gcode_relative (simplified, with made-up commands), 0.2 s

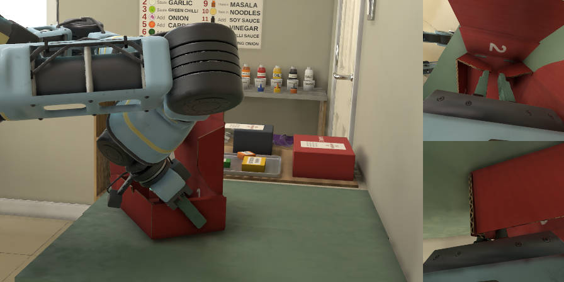R 491 -42 831, 66 5 -75, -7 100 1, 9. L 456 147 862, 0 0 -100, 100 4 0, 21. Base. Camera 161 -1016 1192, 33 92 -20, 94 -33 4

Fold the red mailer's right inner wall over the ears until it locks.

T1 G91 G1 X0.4 Y0.2 Z-1.2 A0.0 B0.0 C0.0 S7.2
T2 G91 G1 X0.0 Y0.0 Z0.0 A0.0 B0.0 C0.0 S22.3
